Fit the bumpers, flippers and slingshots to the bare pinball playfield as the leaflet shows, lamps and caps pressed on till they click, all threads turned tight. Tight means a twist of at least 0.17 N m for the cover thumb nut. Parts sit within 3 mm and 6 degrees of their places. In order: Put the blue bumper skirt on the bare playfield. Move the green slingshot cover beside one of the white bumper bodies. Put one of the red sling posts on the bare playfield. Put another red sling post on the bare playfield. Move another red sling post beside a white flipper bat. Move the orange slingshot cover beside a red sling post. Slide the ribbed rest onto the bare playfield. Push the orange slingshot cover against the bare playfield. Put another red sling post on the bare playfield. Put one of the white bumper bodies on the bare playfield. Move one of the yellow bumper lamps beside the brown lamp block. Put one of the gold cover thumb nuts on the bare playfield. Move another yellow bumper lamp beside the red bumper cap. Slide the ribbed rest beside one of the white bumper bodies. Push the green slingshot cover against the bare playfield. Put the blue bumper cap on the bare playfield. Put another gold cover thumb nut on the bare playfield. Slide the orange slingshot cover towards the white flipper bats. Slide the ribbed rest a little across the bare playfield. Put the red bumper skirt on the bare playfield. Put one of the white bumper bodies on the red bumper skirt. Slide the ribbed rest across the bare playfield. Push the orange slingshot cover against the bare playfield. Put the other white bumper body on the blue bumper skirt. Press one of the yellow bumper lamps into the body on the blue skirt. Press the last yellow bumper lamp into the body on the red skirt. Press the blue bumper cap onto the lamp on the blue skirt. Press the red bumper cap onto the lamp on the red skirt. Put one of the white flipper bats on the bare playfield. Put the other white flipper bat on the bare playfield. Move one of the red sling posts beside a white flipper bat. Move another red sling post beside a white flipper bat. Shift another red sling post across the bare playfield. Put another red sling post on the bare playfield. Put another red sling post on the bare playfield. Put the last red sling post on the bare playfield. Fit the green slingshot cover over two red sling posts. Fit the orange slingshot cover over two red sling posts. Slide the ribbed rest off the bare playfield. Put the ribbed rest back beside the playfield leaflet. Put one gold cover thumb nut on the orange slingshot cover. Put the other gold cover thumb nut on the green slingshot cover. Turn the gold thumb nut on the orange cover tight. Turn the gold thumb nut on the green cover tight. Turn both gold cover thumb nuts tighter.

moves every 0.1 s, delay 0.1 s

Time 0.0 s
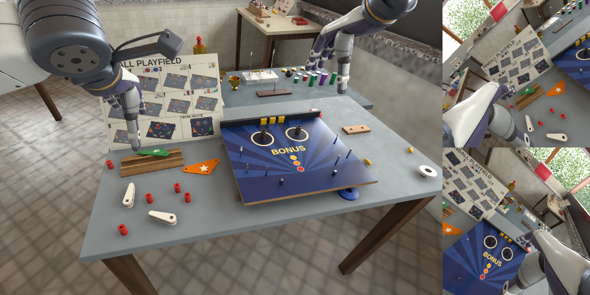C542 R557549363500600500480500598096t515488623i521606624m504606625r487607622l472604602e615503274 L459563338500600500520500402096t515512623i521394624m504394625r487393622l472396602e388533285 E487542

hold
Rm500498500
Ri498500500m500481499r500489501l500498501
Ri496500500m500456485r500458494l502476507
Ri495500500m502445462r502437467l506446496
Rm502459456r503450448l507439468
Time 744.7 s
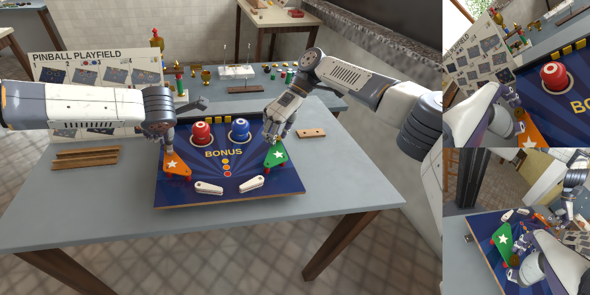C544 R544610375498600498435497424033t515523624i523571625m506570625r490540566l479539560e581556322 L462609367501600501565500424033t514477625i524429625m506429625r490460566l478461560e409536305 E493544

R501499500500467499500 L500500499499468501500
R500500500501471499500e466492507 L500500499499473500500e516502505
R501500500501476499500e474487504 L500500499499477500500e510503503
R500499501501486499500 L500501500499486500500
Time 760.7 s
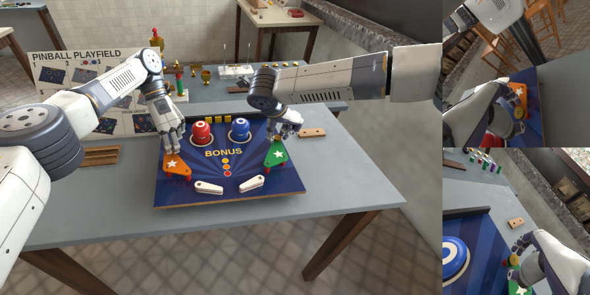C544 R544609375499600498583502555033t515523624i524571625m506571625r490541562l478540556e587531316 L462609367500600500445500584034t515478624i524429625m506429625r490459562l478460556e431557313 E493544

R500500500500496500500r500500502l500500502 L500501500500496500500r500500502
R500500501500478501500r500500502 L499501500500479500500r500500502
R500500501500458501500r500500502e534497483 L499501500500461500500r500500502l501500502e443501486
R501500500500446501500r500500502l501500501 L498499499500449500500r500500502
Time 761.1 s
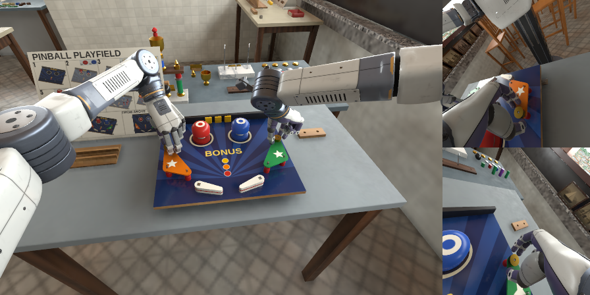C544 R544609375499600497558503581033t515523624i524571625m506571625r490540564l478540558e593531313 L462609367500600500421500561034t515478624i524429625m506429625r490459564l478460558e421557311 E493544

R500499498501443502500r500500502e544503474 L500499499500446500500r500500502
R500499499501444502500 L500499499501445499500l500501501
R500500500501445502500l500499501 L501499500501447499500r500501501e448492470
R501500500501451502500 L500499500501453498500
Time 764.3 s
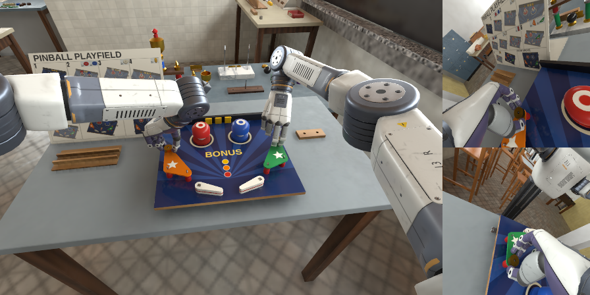C544 R544610375499600497475497403023t515527624i524566625m506565625r490540566l479539560e566554325 L462610367500600500591500458023t515472624i524435625m506434625r490460566l478461560e420540310 E493544

Rt500499500i500496500m500495500 Lt500496500i500505500m500505500
R500500500500499500500i500496500m500501500 Lt500501500i500501500m500502500
Ri500496500m500501500 Lt500493498i499503499m500503499r500500499
Ri500495500 Lt501485496i499506498m500506497r500500497l501499498
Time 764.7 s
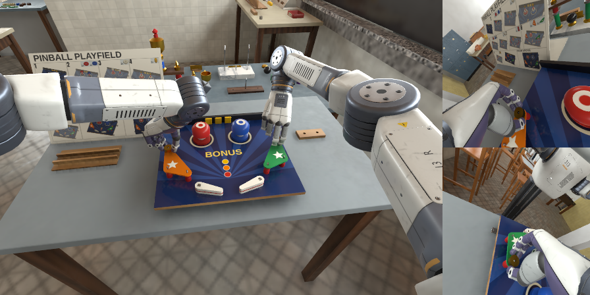C544 R545610375499600497475497403022t515526624i524562625m506564625r490540566l479539560e566554325 L462610367500600500591500458020t515472625i524437626m506437626r490460566l478461560e420540310 E493544

Rt500504499i499499499m500497499 Lt502479493i498509497m500508496
Rt501511498i499496498m500494498r500500498l500501498 Lm500508496r500500497l501499497
Rt501517496i498493497m500491497r500500497l501500497 Lt502480494i498511497m500509497r500500497
Rt501513497i499493498m500493497l501500497 Lr500500497l500500498
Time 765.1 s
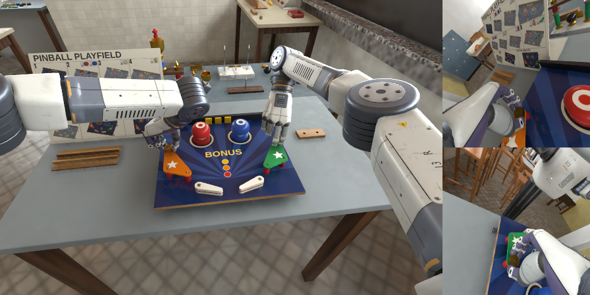C544 R545610375499600497475497403018t515529624i524561625m506563625r490540564l479539558e566554325 L462610367500600500591500458017t515470624i524437625m506438625r490460562l479460556e420540310 E493544

Rm499493497r500500497l501501497 Lr500500497l500500498
Rr500500497l501500497
Rr500500497l500500498 Lm500509496r500499497l500499498
R500500500500503500500r500500497l500500498 L500501500500502499500
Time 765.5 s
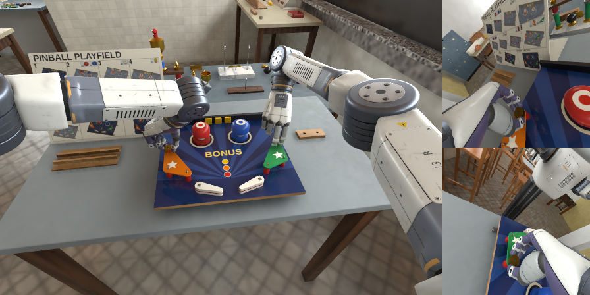C544 R545610375499600497476497403017t515529624i524561625m506562625r490540561l479539555e566554325 L462610367500600500591500458017t515470624i524438626m506438625r490460559l479460554e420540310 E493544

R500500500500520499500 L500501501500518499500r500499498l500499498e486492493
R500500500500540499500r500501497l500501498 L500501501500538500500
R500500500500553499500e559493485 L500500500500552500500r499499498l500499498e478494491
R500500501500557499500t501514496i499493498m500492497l500501498 L500501500500554500500
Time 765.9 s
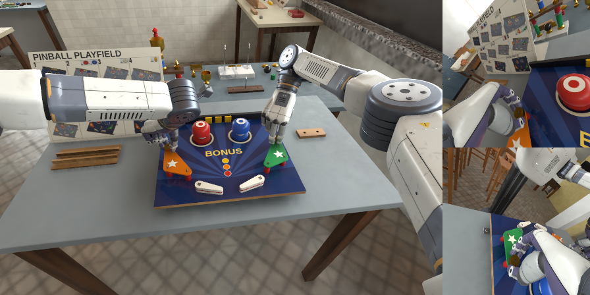C544 R544609375500600498437498422017t515529624i524561625m506562625r491541558l479540552e579552323 L462609367499600500566500425017t515470624i524438626m507438625r490459557l478459552e411536306 E493544

R500500501499558499500t501516495i498492497m500491497r499501499e563487474 L500501500500555499500
R500500501500558500500t502518494i498490497m500490496l500501499 L500501500500555499500t502480493r500498499
R501500501500557500500r499501499 L500501500500554500500
R501500501500556500500r500501499e546485468 L500501499500553499500e472501480
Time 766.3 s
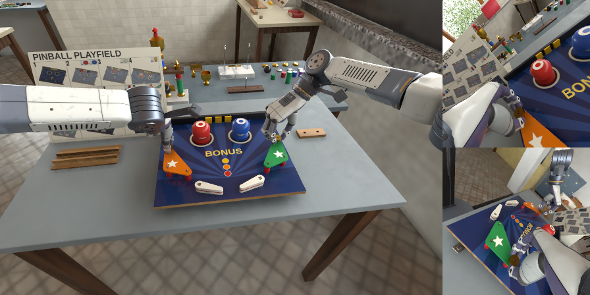C544 R544609375500600497400500498017t515530624i524561625m506562625r490542556l478541551e602548311 L462609367499600500490500401017t516470624i524438626m507438625r490457555l478458551e395537298 E493544

R501500501500549500500t501517495r500502499 L500501500500547499500
R501500500501544500500 L500500500501541499500
R501500500501539499500e513475484 L501501500500536500500
R501500500500535499500 L501501500500533500500
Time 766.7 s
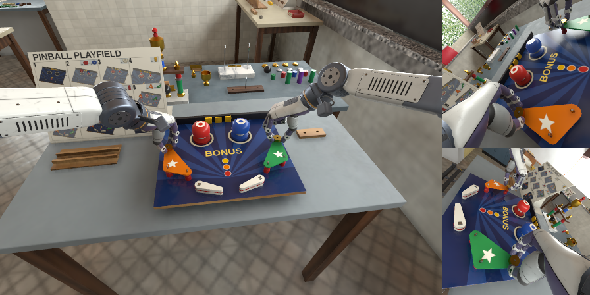C544 R544609375499600498412500548017t515529624i524561625m506562625r490543556l478542551e612540302 L462609367500600500444500417017t516470624i524438626m507438625r490457555l478458551e389538293 E493544

R502500500500533499500 L501500500500532500500e495527501
R502500500500531499500 L500500500500530500500
R502500500500530499500e489469498 L500500500500530500500
R502500500499530499500e491481500 L500500499500529500500
